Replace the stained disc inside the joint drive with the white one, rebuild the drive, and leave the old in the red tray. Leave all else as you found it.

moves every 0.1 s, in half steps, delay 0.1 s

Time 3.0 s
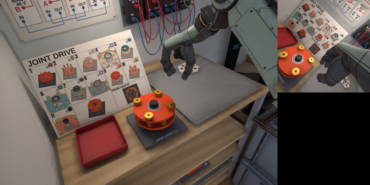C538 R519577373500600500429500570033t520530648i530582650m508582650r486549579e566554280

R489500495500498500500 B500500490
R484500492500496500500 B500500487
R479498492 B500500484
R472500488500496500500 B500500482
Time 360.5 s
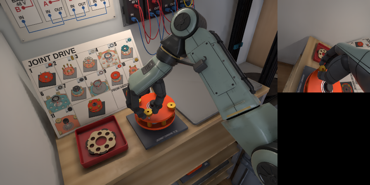C538 R492592346500600499402500480019t521537648i531574650m508575649r486552567e553574288

R503512499
R501508498
R500504500500504500500
R500502500500528500500
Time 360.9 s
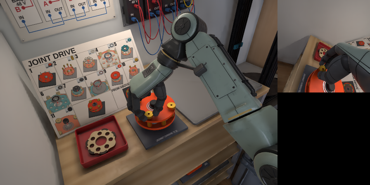C538 R492595346500600500402500480019t521537648i531574650m508575649r486552567e553574287

R500500500500556500500
R500500500502568501500
R502500501502564501500
R502500501502538501500
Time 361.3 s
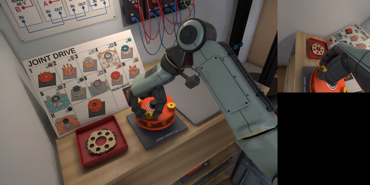C538 R492595346500600499402500521019t521537648i531575650m508575649r486552567e557576278

hold
R502500501500502500500
hold
hold
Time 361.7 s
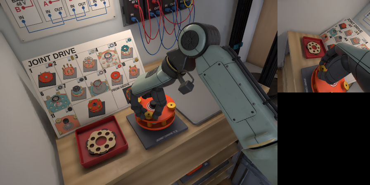C538 R493595346499600500405500532019t521537648i531575650m508575649r486552567e559576273

Rt500509498i499494498m500496499
Rt500503500i500498500m500499500
Rt500499500i500501500m500501500
hold
R500500500t500499500i500501500
Rt500499500m500501500
Rt500497500i500503500m500503500
Rm500503500
Ri499503500r500500501
Rt500499500r500498505
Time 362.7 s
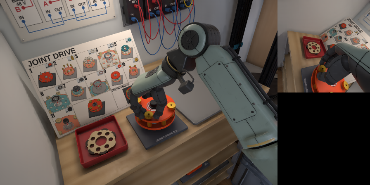C538 R493595346500600500405500532027t520534649i532579650m508580649r486552567e559576274

R499500496t499499500r500497508
R506500468r500497508
R513502448t499499500r500499506
R520502479r500500504
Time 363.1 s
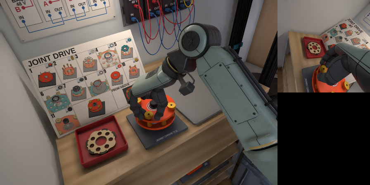C538 R493595344499600500405499532030t520532649i531581650m508583650r487548575e560577271

R525502527m500492498
R527502558m499489498
R521504562m499483496
R483502549i498493498m500485496
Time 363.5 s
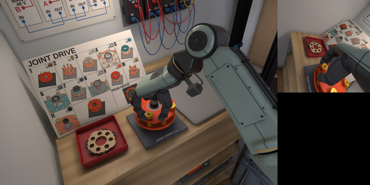C538 R496595345499600500405499531037t520532649i533587651m508589652r487548579e560577272

R447500525i497487497m500498499
R449498489i499495499m500503501
R470500463i500500501m500505501
R478500451m500503501
